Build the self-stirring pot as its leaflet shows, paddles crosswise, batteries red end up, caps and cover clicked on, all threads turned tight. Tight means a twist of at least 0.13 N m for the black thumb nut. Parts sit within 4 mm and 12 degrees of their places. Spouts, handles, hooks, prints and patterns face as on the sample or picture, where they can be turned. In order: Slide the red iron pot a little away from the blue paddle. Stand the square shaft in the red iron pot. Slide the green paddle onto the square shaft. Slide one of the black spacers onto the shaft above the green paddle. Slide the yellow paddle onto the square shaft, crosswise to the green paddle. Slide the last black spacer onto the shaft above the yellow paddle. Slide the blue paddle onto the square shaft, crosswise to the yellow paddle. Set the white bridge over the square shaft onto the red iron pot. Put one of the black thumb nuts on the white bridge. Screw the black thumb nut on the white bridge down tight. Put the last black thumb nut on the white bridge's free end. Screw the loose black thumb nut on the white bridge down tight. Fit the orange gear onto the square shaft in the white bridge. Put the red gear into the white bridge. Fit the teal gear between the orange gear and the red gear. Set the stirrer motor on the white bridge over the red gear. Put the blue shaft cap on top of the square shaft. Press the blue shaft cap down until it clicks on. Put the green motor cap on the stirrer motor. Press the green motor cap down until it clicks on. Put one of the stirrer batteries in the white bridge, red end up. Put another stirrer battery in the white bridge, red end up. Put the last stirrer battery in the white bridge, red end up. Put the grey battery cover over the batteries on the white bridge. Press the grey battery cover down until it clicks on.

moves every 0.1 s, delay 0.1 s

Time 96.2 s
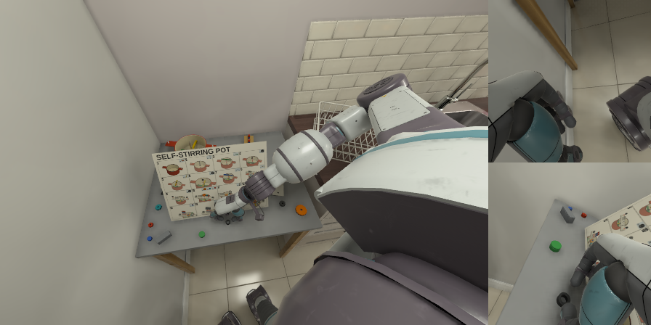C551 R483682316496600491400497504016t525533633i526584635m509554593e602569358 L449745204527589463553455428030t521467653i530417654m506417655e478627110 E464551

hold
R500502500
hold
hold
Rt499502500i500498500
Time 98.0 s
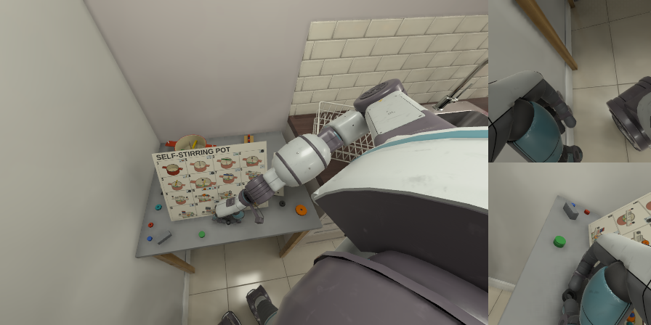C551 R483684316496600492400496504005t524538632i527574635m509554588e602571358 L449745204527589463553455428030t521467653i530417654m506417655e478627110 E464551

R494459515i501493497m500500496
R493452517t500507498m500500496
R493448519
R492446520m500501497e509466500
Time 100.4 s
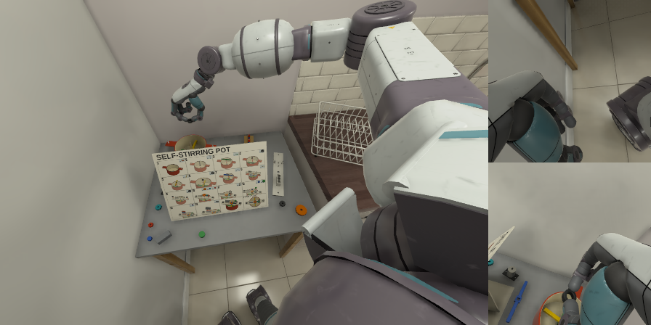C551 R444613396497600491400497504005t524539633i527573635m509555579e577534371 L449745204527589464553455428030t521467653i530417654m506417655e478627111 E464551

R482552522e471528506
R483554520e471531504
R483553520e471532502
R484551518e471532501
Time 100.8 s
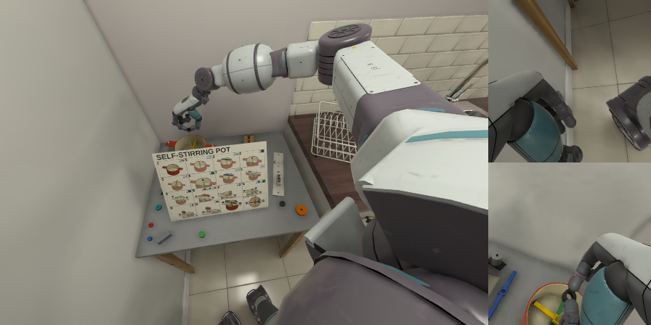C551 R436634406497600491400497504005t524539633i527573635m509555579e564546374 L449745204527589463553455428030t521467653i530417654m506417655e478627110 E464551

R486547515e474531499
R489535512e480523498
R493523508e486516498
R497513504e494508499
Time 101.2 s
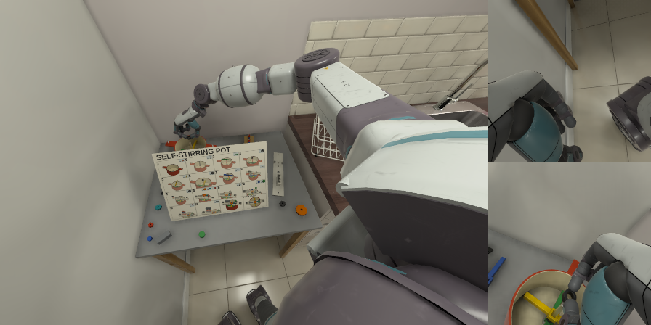C551 R430652412497600491400497504005t524539633i527573635m509555579e552558374 L449745204527589463553455428030t521467653i530417654m506417655e478627110 E464551

Re499503500
hold
hold
R500503500500500499500
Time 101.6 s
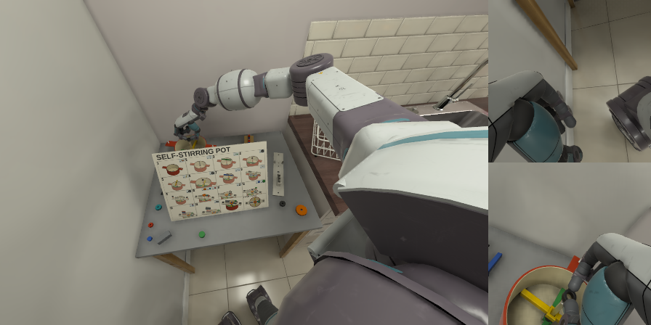C551 R429655413497600491400497504005t524539633i527573635m509555579e551560374 L449745204527589464553455428030t521467653i530417654m506417655e478627110 E464551

R500507500500500498500
R500509500
R500510500
R500514500
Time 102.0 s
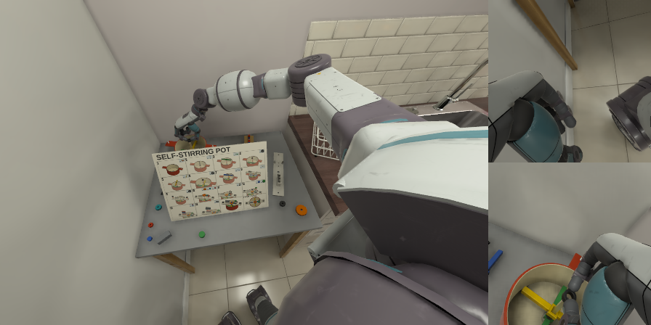C551 R429657413498600491400499504005t524539633i527573635m509555579e549561373 L449745204527589463553455428030t521467653i530417654m506417655e478627110 E464551

R500519500t502507497i501494498m500501499
R500525500500500499500e491512497
R499527500e489512497
R498521500
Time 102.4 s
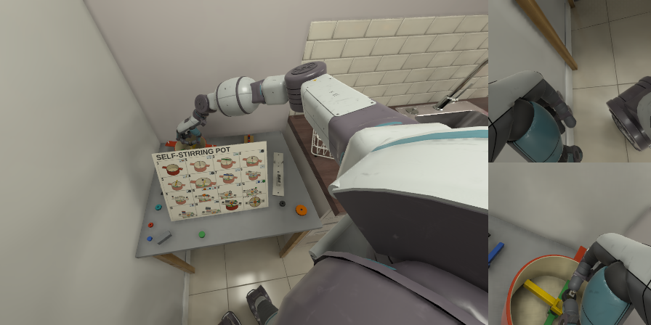C551 R429665413499600491400499504005t525539633i527573635m509556579e547566373 L449745204527589463553455428030t521467653i530417654m506417655e478627110 E464551

R500516499
R500506500
hold
hold
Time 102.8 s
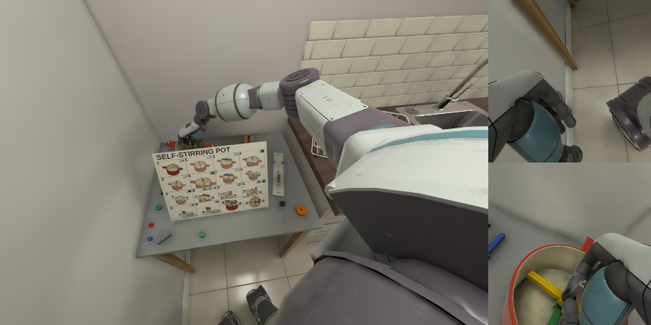C551 R429672413499600491400500504006t525539633i527573635m509556579e545569372 L449745204527589464553455428030t521467653i530417654m506417655e478627110 E464551

hold
Rt501505498i501495498
R500499500t500502499i500498499
Rt500499500i500501500
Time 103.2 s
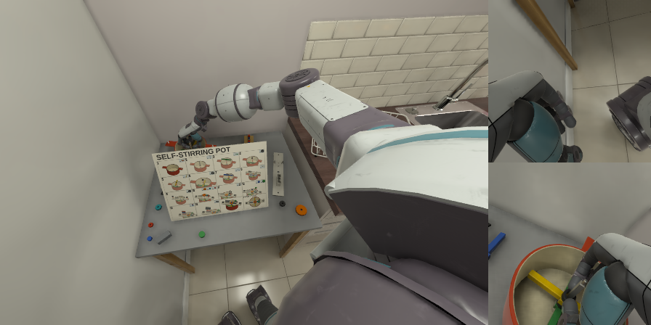C551 R429672413499600491400500504006t525539633i527573636m509556579e545569372 L449745204527589464553455428030t521467653i530417654m506417655e478627110 E464551

hold
Rt500499500i500501500
Rt500499500
Rt500497500i500503500
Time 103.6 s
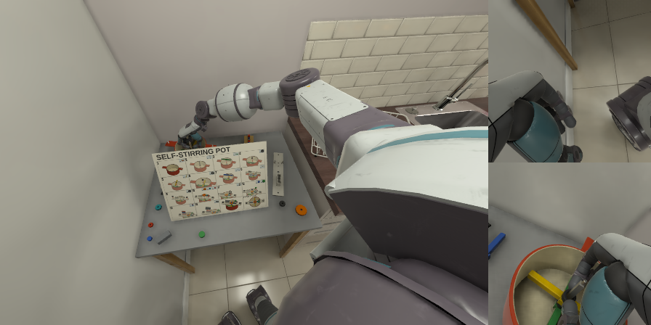C551 R429671413499600491400500504008t525537633i527575636m509556579e545569372 L449745204527589464553455428030t521467653i530417654m506417655e478627110 E464551

R500498500t500498500i500502500
R500492500t500496500i499505500m500499503
R500483500i499506499m500498508
R500472500t499499500m500498509
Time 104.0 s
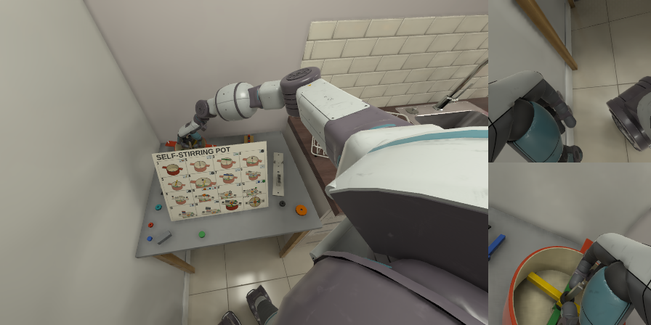C551 R429669413499600491400500504014t525533633i526579636m509555580e545569372 L449745204527589464553455428030t521467653i530417654m506417655e478627110 E464551

R499465497m500499509e508475505
R497468486500498500500m500500506
R495477474500495500500t500501500
R494490471500489500500m500501502
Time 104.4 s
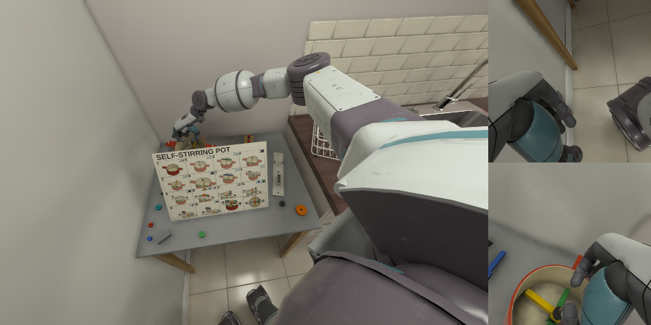C551 R428657410499600492400499502015t524533633i526583635m509554591e549560374 L449745204527589464553455428030t521467653i530417654m506417655e478627110 E464551

R495497476499484501500
R495502481499482501500
R496502484499481501500e490512498
R496501484499481501500e487509498
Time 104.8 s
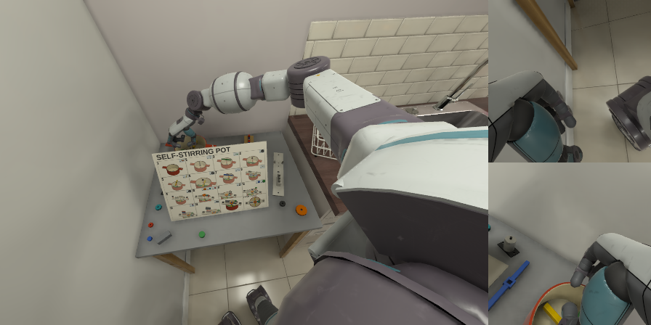C551 R426655400500600492402498480015t524534633i526583635m509555593e549562373 L449745204527589463553455428030t521467653i530417654m506417655e478627110 E464551

R496501484499481501500
R496502485499481501500
R496501486499481501500
R497502486499482501500
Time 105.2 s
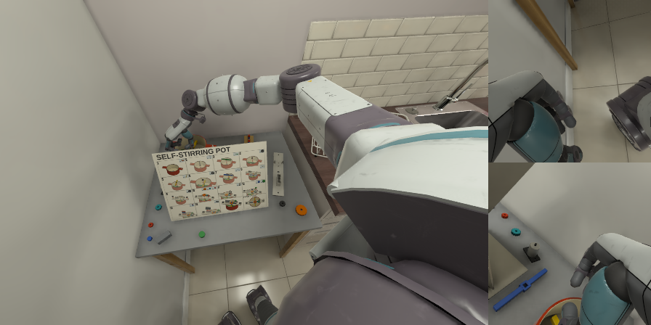C551 R424656394500600491411496454015t524534633i526583635m509555593e543566373 L449745204527589464553455428030t521467653i530417654m506417655e478627110 E464551

R497502488499482500500e480504497
R496501487499481500500e477503497
R496501487499481500500e477503496
R497503486499481500500e478505496
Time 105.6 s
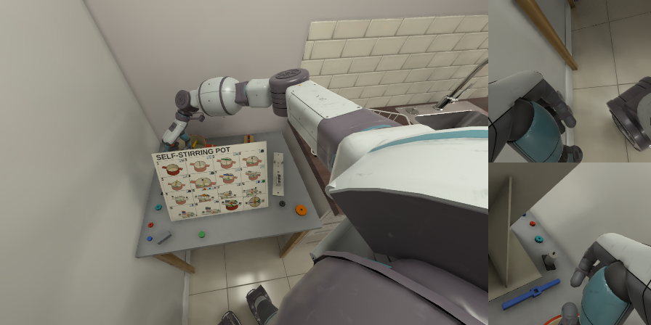C551 R423656388502600490427494432015t524534633i526583635m509555593e536569371 L449745204527589464553455428030t521467653i530417654m506417655e478627110 E464551

R497502487499481500500e477504495
R497503487499482500500e476504495
R496503487499482500500e475504494
R497505487499481500500e474504493
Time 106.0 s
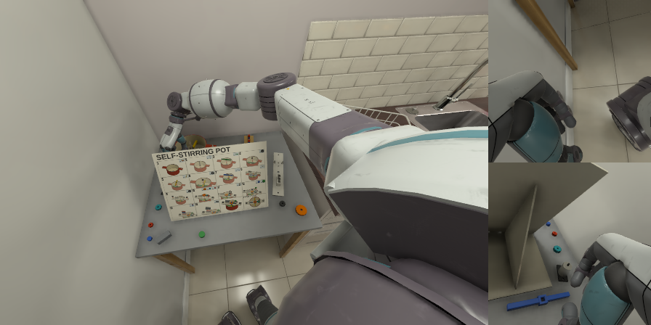C551 R422657383503599490447493415015t524534633i526583635m509555593e527571370 L449745204527589464553455428030t521467653i530417654m506417655e478627110 E464551

R497506486499481500500e474504493
R496507486499481500500
R496509487499481500500
R496512488499481500500
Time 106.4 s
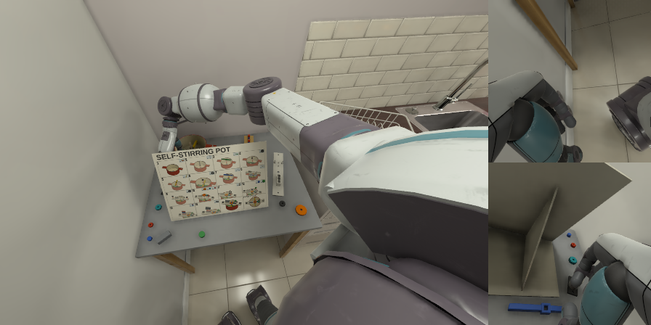C551 R421660377505599489473491404015t524534633i526583635m509555593e517573367 L449745204527589463553455428030t521467653i530417654m506417655e478627110 E464551

R497514490499482499500
R498519493499484499500
R499522496500486499500e472509486
R500522499e480508488
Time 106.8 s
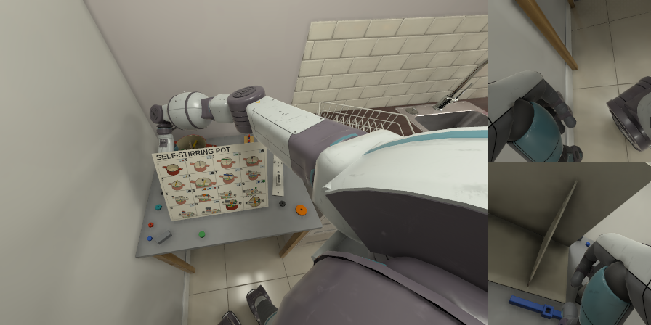C551 R420667373508599489497489401015t524534633i526583635m509555593e505577362 L449745204527589463553455428030t521467653i530417654m506417655e478627111 E464551

R499518500501497500500e488507492
R500511500
hold
hold
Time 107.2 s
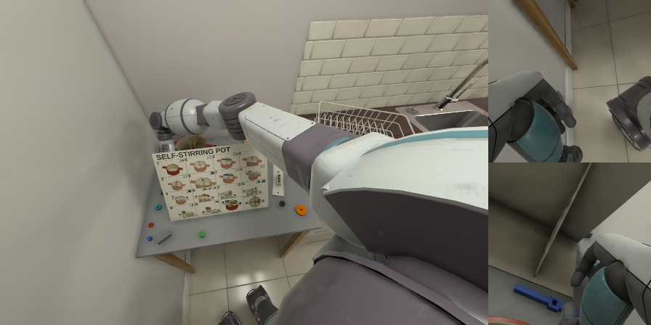C551 R420673373509599490502489401015t524534633i526583635m509555593e499580358 L449745204527589463553455428030t521467653i530417654m506417655e478627110 E464551

hold
R503510499
R505518499
R506525498500501499500
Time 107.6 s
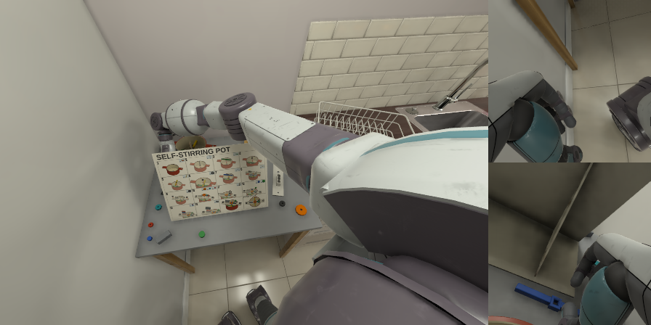C551 R420675373509599490502490401015t524534633i526583635m509555593e499580358 L449745205527589464553455428030t521467653i530417654m506417655e478627111 E464551

R504523499
R503519499
R502513499
R500506499
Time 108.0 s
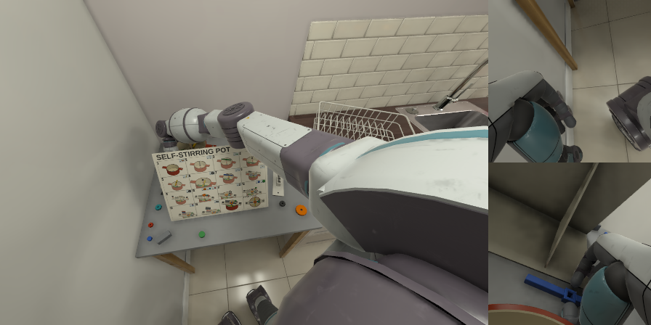C551 R422684372510599490501489401015t524534633i526583635m509555593e498586355 L449745204527589463553455428030t521467653i530417654m506417655e478627110 E464551

hold
hold
Rt500503500i500497500
Rt500504500i501495500
hold
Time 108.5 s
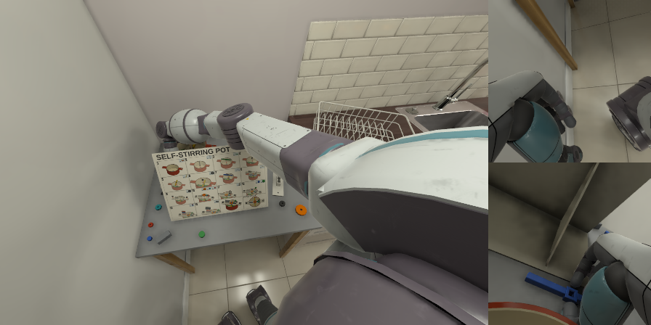C551 R422685372509599490501490401014t524534633i526582635m509555593e497587355 L449745204527589464553455428030t521467653i530417654m506417655e478627111 E464551

Ri501495500
Ri500496501
Rt500502500i500496500
Ri500495500
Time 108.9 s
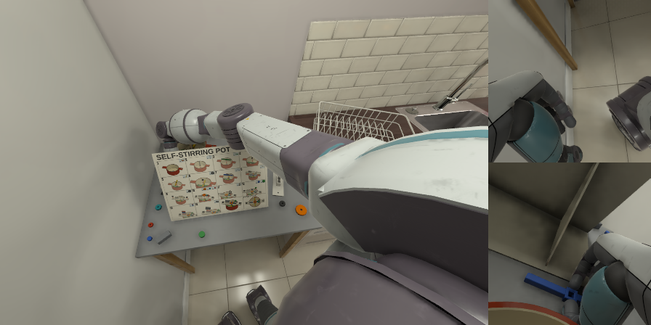C551 R422685372509599490501490401007t524538633i527576635m509555593e497587355 L449745204527589464553455428030t521467653i530417654m506417655e478627110 E464551

Rt500499500i500499499
Rt501502499i501497498m500500498
Rt501505498i501495497m500499496
R500496500
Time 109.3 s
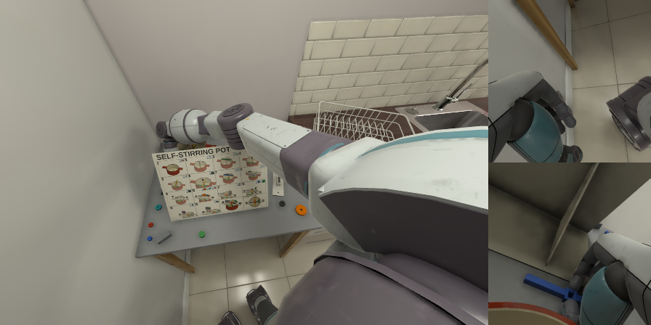C551 R422685372509599490501490401006t524538632i527574635m509555591e497587355 L449745204527589464553455428030t521467653i530417654m506417655e478627110 E464551

R501487500t500507499i501494498m500500496e506490507
R500474501t500507498i501494498m500500496e512482513
R500462501500501500500i501493498m500500496e517477517
R501463501499506500500m500500496e522480517
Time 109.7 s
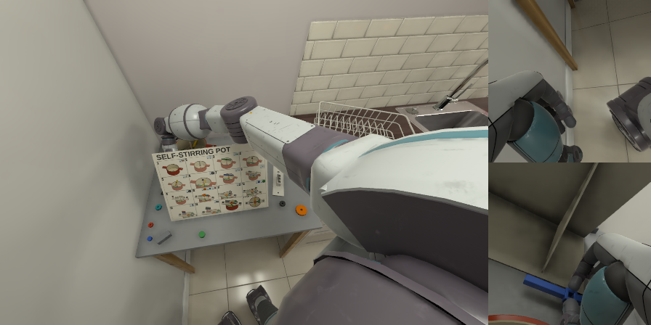C551 R422677372509599490501490400004t524539633i527574635m509554586e500583357 L449745204527589464553455428030t521467653i530417654m506417655e478627110 E464551

R502469504499513500500i501493497m500500496e527485515
R502479506499518500500e529491513
R502484507499519500500m500501497e530493512
R502486507499519501500e530494511
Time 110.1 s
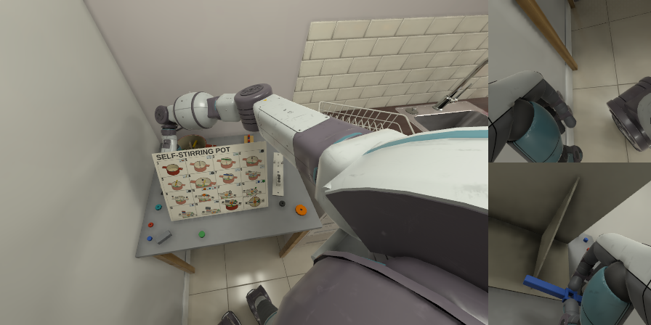C551 R422666374508599489482490402004t524539633i527573636m509554581e510576364 L449745204527589464553455428030t521467653i530417654m506417655e478627111 E464551

R502486508500519501500e531494510
R502487508500519501500m500501498e530494509
R503490508499519500500e530496508
R503491508499520500500e530496507
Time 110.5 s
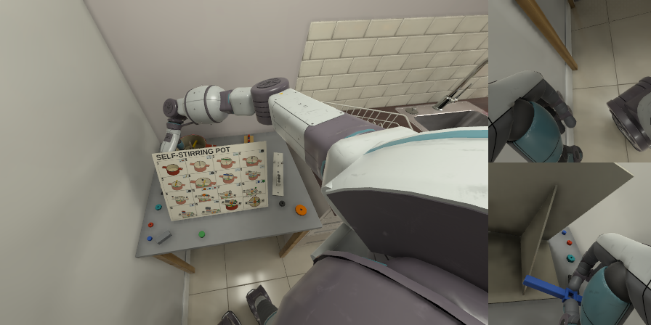C551 R423661377504599487457490410005t524539633i527573636m509556579e522574368 L449745204527589464553455428030t521467653i530417654m506417655e478627111 E464551

R503491509500520501500e530495506
R502490508500519501500e529493506
R502491508500519501500e528494505
R503493507499519500500e527495504
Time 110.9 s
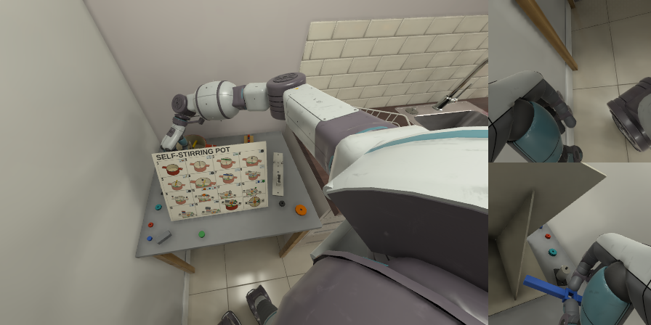C551 R424657380500599486434490426005t524539633i527573636m509556578e534571371 L449745204527589464553455428030t521467653i530417654m506417655e477627111 E464551

R502490509500519501500e527492504
R502492508500519501500e525492503
R503495507500519501500e524492503
R503492508500519501500
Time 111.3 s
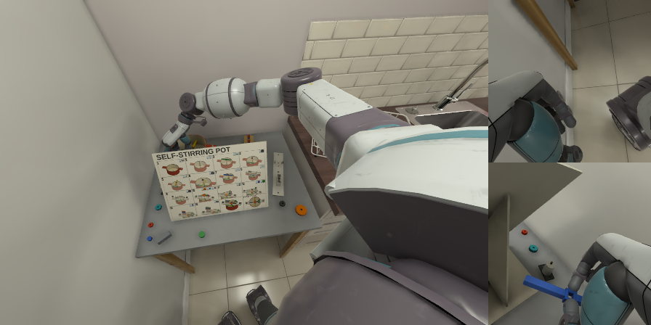C551 R425654383497599487416490447005t524539633i527573636m509556578e545568372 L449745204527589463553455428030t521467653i530417654m506417655e478627110 E464551

R503493508500519500500
R502494507500519500500
R502493508500519501500
R502494507500519501500e515482502
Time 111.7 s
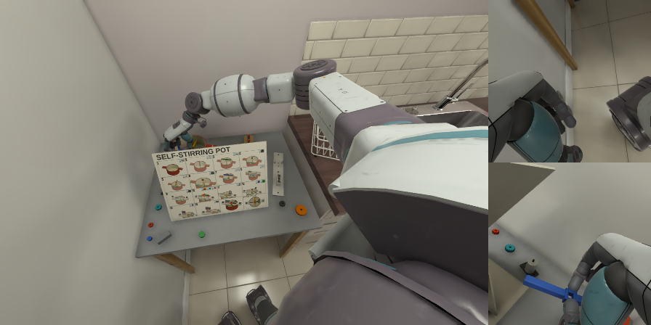C551 R425651387493599488405490472005t524539633i527573636m509556578e553563373 L449745204527589464553455428030t521467653i530417654m506417655e478627110 E464551

R502494508500519500500e511477503
R502494507500519500500e507473503
R502495507500519500500
R501493507501518500500
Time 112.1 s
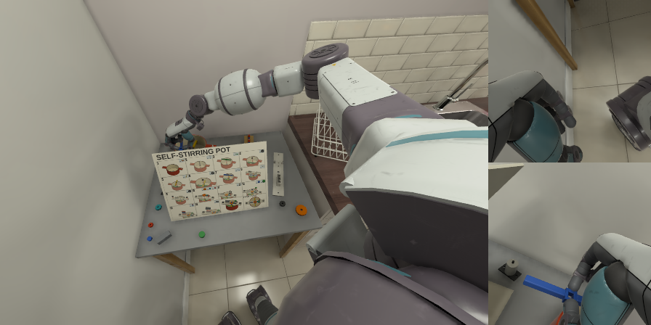C551 R426648390490599490401490499005t524539633i527573636m509556578e558555374 L449745204527589463553455428030t521467653i530417654m506417655e478627110 E464551

R501495507501517500500
R502496506500517500500
R502495506500516500500e489466500
R502494505500514499500e499485499
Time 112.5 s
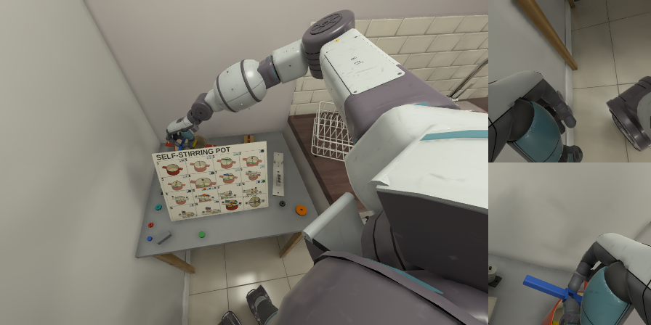C551 R427646393487599494403489524005t524539633i527573636m509556578e556539375 L449745204527589464553455428030t521467653i530417654m506417655e478627110 E464551

R502496505499514499500e509508500
R502496507500517500500e516521500
R502496508500519500500
R501492509501520500500
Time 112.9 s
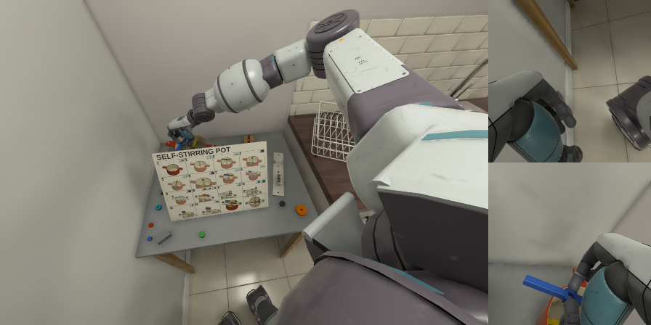C551 R428645395487599496411490544005t524539633i527573636m509556578e558539374 L449745204527589463553455428030t521467653i530417654m506417655e478627110 E464551

R501492509501519500500
R502495508500519500500
R502495508500519500500
R501495508500519500500
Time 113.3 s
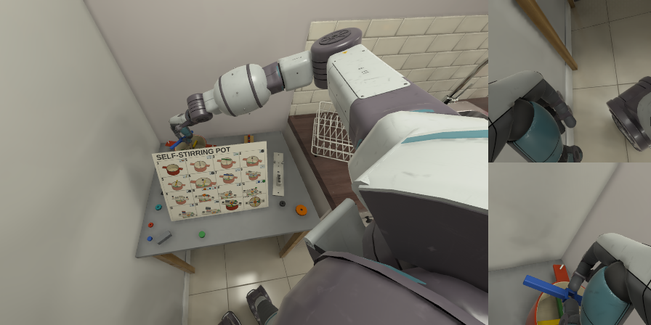C551 R428642399486599499427490567005t524539633i527573636m509556578e562547374 L449745204527589464553455428030t521467653i530417654m506417655e478627110 E464551

R501494509501519500500e494505500
R502495509501519500500e491502500
R501494509501519500500t502507498
R502496509500519499500
